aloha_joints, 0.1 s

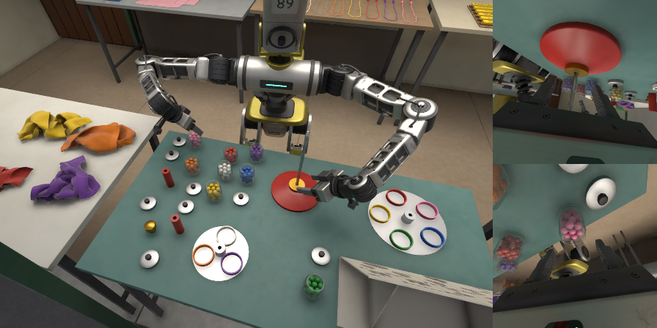R joints 129 95 -125 131 -61 106 -109, 201 -314 101, -44 24 -87, -49 -87 0, 76. L joints 102 49 -117 90 -30 77 -103, 390 149 84, -46 -62 -64, 80 -59 0, 68. Torso joints 297. Base. Camera 967 53 832, -64 -13 -76, -18 98 -2
[1.772, 0.847, -2.038, 1.573, -0.527, 1.346, -1.789, 0.62, 2.247, 1.657, -2.176, 2.281, -1.072, 1.853, -1.899, 0.69, 0.297, 0.000, 0.000, 0.000]

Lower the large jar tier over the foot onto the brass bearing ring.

[1.821, 0.967, -2.076, 1.589, -0.523, 1.335, -1.759, 0.62, 2.114, 1.676, -2.057, 2.280, -1.081, 1.836, -1.890, 0.69, 0.297, 0.000, 0.000, 0.000]
